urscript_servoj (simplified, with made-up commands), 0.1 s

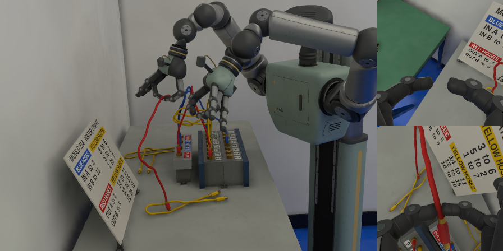R joints 145 6 -121 78 -71 36 -149, 621 -48 374, 40 -1 -92, 56 -79 25, 1, tips 0 -11 127, 23 78 145, 0 8 131, -23 88 140. L joints 143 41 -114 95 -71 4 -127, 675 260 402, 71 0 -71, 0 -100 1, 17, tips 0 18 129, 23 -103 129, 0 -16 131, -23 -101 131. Torso joints 620. Base. Camera 1209 1244 726, -44 -85 -30, -88 48 -5
right: servoj([2.5372, 0.1126, -2.1096, 1.3580, -1.2441, 0.6299, -2.6058])
right: rq_move(252)
right: set_thumb([0.000, -0.011, 0.127])
right: set_index([0.023, 0.078, 0.145])
right: set_middle([0.000, 0.008, 0.131])
right: set_ring([-0.023, 0.088, 0.140])
left: servoj([2.4902, 0.7212, -1.9896, 1.6537, -1.2322, 0.0742, -2.2108])
left: rq_move(221)
left: set_thumb([0.000, 0.018, 0.129])
left: set_index([0.023, -0.103, 0.129])
left: set_middle([0.000, -0.016, 0.131])
left: set_ring([-0.023, -0.101, 0.131])
set_torso([0.620])
set_base([0.000, 0.000, 0.0000])

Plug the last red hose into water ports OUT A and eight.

right: servoj([2.6245, 0.0441, -2.1907, 1.2595, -1.2206, 0.7496, -2.6512])
right: rq_move(255)
right: set_thumb([0.000, 0.005, 0.117])
right: set_index([0.023, 0.078, 0.146])
right: set_middle([0.000, -0.019, 0.109])
right: set_ring([-0.023, 0.089, 0.140])
left: servoj([2.4901, 0.7226, -1.9897, 1.6561, -1.2316, 0.0730, -2.2103])
left: rq_move(220)
left: set_index([0.023, -0.102, 0.130])
left: set_ring([-0.023, -0.103, 0.128])
set_base([0.000, 0.000, 0.0001])
